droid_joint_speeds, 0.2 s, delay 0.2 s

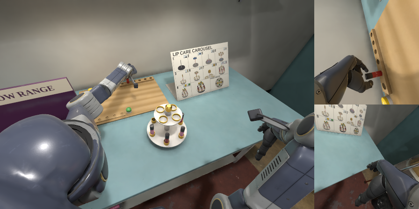R joints -32 44 19 113 -24 -115 -5, 479 -115 200, 0 0 -100, 100 0 0, 96, tips 15 -12 123, 21 106 124, 4 106 125, -13 107 122, -28 104 102. L joints 53 70 -71 35 35 -32 -25, 646 662 76, 6 71 -70, -100 9 0, 16, tips 15 -25 125, 15 -69 125, 6 -43 74, -10 -40 66, -21 -39 59. Torso joints 565. Base. Head 34 45. Camera 101 47 608, 58 39 -71, 56 -83 0

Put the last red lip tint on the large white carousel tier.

[0.00, 0.00, 0.00, 0.00, 0.00, 0.00, 0.00, 0.00, 0.000, 0.000, 0.000, 0.000, 0.000, 0.000, 0.000, 0.000, 0.000, 0.000, 0.000, 0.000, 0.000, 0.000, 0.000, 0.00, 0.00, 0.00, 0.00, 0.00, 0.00, 0.00, 0.95, 0.000, -0.012, 0.000, 0.000, 0.014, 0.001, 0.000, 0.000, 0.000, 0.000, 0.000, 0.000, 0.000, 0.000, 0.000, 0.000, 0.000, 0.000, 0.00, 0.00, 0.00]
